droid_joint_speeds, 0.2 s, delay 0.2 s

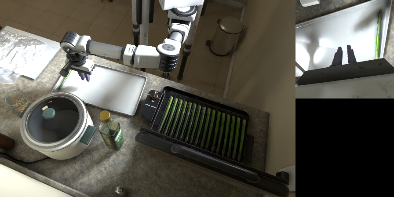R joints 24 109 87 91 72 92 95, 413 -510 977, 1 0 -100, -51 -86 0, 16. Torso joints 576. Base. Camera 1008 -377 1756, -47 14 -87, 24 97 3

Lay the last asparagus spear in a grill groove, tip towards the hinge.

[0.62, -0.10, 0.16, -0.60, 0.09, 0.01, 0.01, 0.85, 0.000, 0.000, 0.000, 0.00]
